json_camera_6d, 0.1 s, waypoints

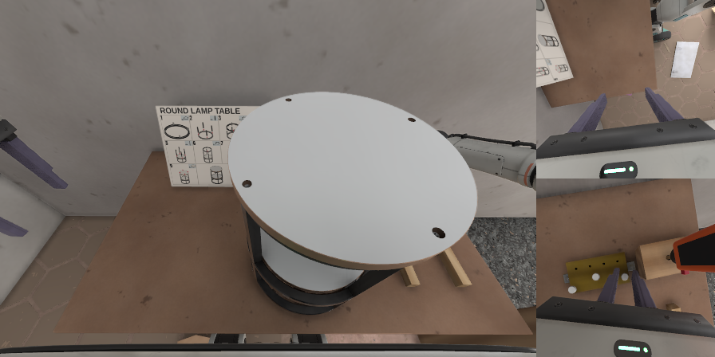R 432 23 742, 9 41 91, 95 25 -21, 29. L -421 48 368, 0 65 76, -4 76 -65, 90. Base. Head 0 50. Camera 1243, 0 -64 -77
{"right": {"position": [0.432, 0.023, 0.742], "rotation": [0.312, -0.875, 0.369, 0.946, 0.249, -0.208], "gripper": 0.029}, "left": {"position": [-0.421, 0.048, 0.368], "rotation": [0.999, 0.034, -0.026, -0.043, 0.762, -0.646], "gripper": 0.090}, "base": [0.000, 0.000, 0.000], "head": [-0.001, 0.872]}

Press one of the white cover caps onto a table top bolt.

{"right": {"position": [0.432, 0.026, 0.746], "rotation": [0.312, -0.875, 0.369, 0.946, 0.249, -0.208], "gripper": 0.029}, "left": {"position": [-0.421, 0.048, 0.368], "rotation": [0.999, 0.034, -0.026, -0.043, 0.762, -0.646], "gripper": 0.090}, "base": [0.000, 0.000, 0.000], "head": [0.010, 0.872]}
